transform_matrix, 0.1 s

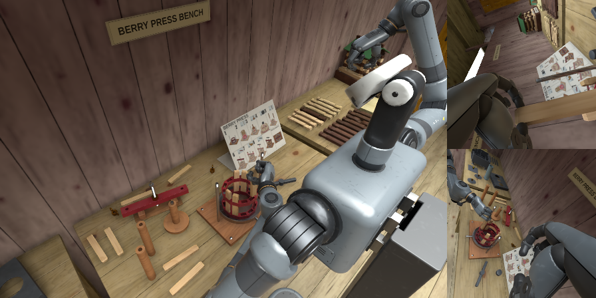R 304 -441 643, 1 0 -100, 62 78 0, 16, tips 17 24 107, 26 69 109, 6 44 75, -13 41 67. L 419 -41 314, 95 -2 -31, -6 96 -26, 10, tips 17 -27 108, 25 -63 109, 6 -45 63, -14 -43 56. Base. Camera -62 521 1057, 57 -49 -66, -66 -75 -1
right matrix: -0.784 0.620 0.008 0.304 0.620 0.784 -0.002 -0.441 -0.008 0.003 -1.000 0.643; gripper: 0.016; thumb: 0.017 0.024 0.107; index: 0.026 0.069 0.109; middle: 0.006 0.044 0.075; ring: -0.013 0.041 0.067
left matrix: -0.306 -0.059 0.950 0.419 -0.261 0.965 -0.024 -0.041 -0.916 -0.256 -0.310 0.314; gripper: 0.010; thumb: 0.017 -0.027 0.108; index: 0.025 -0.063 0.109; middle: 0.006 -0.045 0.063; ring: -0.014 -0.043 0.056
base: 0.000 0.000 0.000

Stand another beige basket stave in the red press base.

right matrix: -0.784 0.620 0.008 0.305 0.620 0.784 -0.003 -0.441 -0.008 0.003 -1.000 0.643; index: 0.026 0.068 0.109; ring: -0.013 0.041 0.066
left matrix: -0.305 -0.061 0.950 0.420 -0.260 0.965 -0.022 -0.040 -0.916 -0.253 -0.311 0.300; gripper: 0.000; thumb: 0.019 -0.042 0.102; index: 0.024 -0.048 0.100; ring: -0.013 -0.043 0.056
